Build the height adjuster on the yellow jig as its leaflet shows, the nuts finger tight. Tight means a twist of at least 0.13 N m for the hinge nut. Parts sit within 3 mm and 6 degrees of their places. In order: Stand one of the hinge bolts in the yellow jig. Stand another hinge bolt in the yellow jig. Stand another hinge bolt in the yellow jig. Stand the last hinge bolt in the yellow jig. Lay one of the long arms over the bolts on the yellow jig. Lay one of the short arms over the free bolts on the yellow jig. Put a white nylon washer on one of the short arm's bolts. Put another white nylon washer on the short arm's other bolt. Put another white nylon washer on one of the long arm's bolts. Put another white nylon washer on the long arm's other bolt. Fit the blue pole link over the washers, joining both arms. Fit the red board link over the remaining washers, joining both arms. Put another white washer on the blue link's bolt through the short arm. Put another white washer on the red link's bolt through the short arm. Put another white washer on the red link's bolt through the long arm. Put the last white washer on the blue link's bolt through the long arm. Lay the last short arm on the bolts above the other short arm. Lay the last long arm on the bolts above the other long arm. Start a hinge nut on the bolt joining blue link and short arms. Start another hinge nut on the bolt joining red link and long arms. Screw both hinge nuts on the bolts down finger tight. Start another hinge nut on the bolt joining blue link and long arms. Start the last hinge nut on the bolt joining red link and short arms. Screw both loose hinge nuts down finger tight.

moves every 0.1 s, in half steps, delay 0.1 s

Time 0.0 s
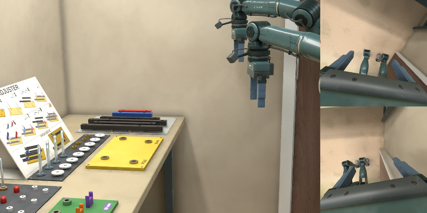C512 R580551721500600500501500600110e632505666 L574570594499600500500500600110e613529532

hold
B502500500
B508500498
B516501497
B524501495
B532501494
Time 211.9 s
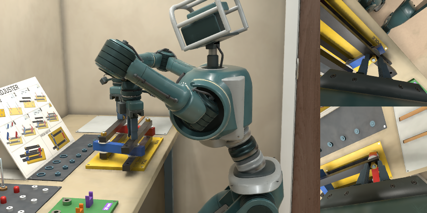C512 R460602683499600499524501597025e504553745 L475601612499600501544501410025e472527539

R500500500500440500500 L500500500500440500500
L500500500500480500500
R500500500500496500500
R500500500500500500482 L500500500500500500482
hold
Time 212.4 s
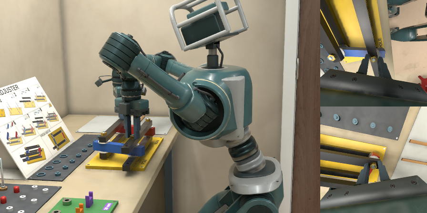C512 R460602684499600499476501597025e503556745 L475601612499600501580501441025e475524540

hold
hold
R500500500500506500500 L500500500500508500500
R500500500500542500500 L500500500498544499500e494508499
R500500500500582500500e502486496 L500500500498582499500
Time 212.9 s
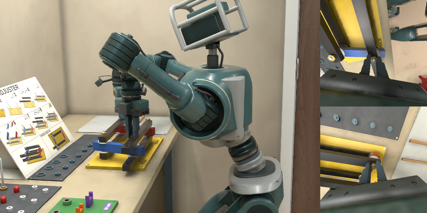C512 R460602684499600499478501598017e503555745 L475601612499600501579502439016e474524540

R500500500500600500500 L500500500500598500500
R500500500500600500500 L500500500500600500500
R500500500500600500500e503486499 L500500500500602500500e484524496
R500500500500602500500 L500500500500602500500
R500502500500602500500 L501500498500600500500
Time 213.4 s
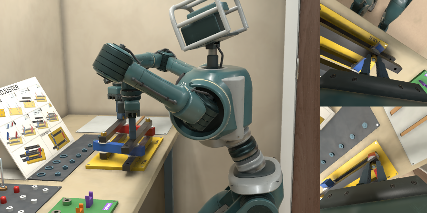C512 R460602684499600500562500578016e504552745 L475601612499600501502501400016e470531539

R500502500500602500500 L501500498498600499500
R500502500500602500500e505484498 L500502500498602499500e488520501
R500502500500602500500 L500502500500602500500
R500502500500600500500 L501502498500602500500
R498502499500600500500 L501502498500602500500
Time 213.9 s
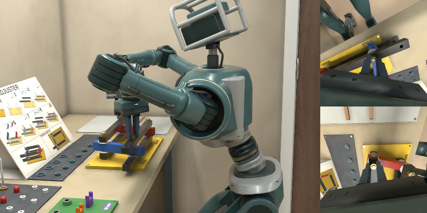C512 R460602684500600500600500493016e505549744 L475601612499600501419500441016e466538538

R500502500499600502500e505484498 L501502498500600500500e492518503
R500502500499602502500 L500502500500602500500
R498502499500602500500 L500502500499602502500
R498502499500602500500 L500502500500602500500
R498502499500602500500e504482496 L498502499500600500500e492518503
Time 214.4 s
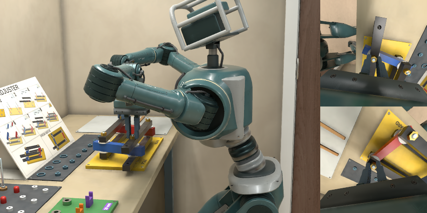C512 R460602684500600499550499414016e505545744 L475601612499600501406499534016e463544538

R498502499500602500500 L498502499500600500500
R500502500502600501500 L500502500500602500500
R500502500502602501500 L500502500500602500500e494518504
R500502500500602500500 L500502500500602500500
R499502502500602500500e505480494 L498502499500602500500
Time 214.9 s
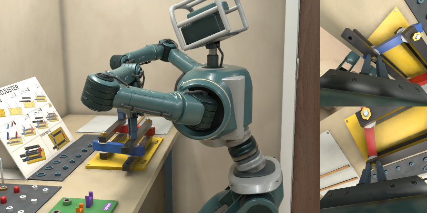C512 R460602683500600500457500410016e507541743 L476601612499600500475499597016e461550538

R497504501500602500500 L497502501500602500500
R500504500502600501500 L499502502500600500500
R499504502500602500500 L499502502500602500500e495516502
R499504502500596500500 L499502502500596500500
R499504502500560500500 L499502502500560500500
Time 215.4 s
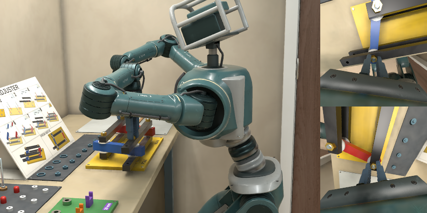C512 R460602683499600499401499484017e508537741 L475601612499600500565500576016e459555539

R500504500500522500500 L499502502500522500500
hold
hold
R499504502501502498514 L499502502502502501514
hold
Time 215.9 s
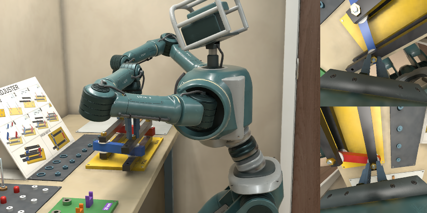C512 R460602683499600499401499510017e508535740 L475601612499600500583501556016e459557540

R500502500
L500500500500500500500
R502500501 L501498498
R501490503e507490499 L499488497
R500478509 L499476493
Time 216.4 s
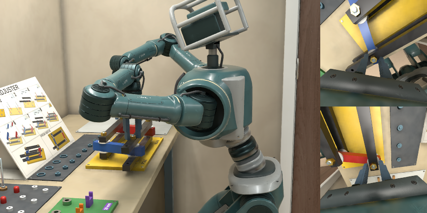C512 R460603684500600500401500511031e508535740 L475602612499600501583501556030e459557539

R504460524 L495456475
R506446541 L491442455
R506438550499498502500 L490436448500498500500e537478449
R505438552 L489440450
R504454540 L493454461
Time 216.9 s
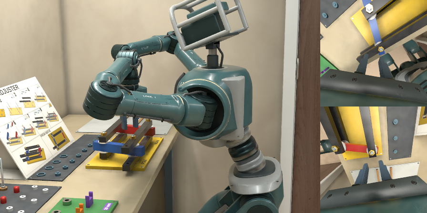C512 R461591692499600499401499511031e516533744 L474589603499600501583501556030e465552531

R503470526 L495472475500500500500
R501486512 L496486487
hold
R500500500
hold
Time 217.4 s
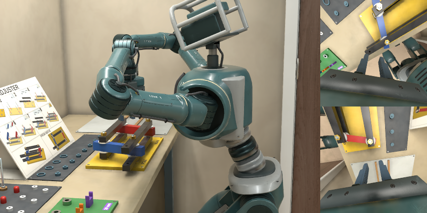C512 R462584698499600499401499510031e520533746 L472582597498600501583501556030e469551526

R500500500
hold
hold
hold
hold
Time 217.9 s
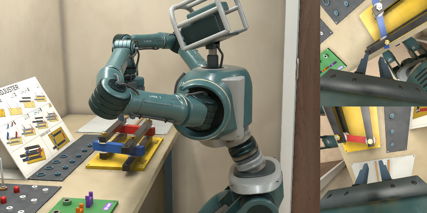C512 R462584698499600499401499510031e520533746 L472582597499600501583501556030e469551526

hold
hold
hold
hold
hold
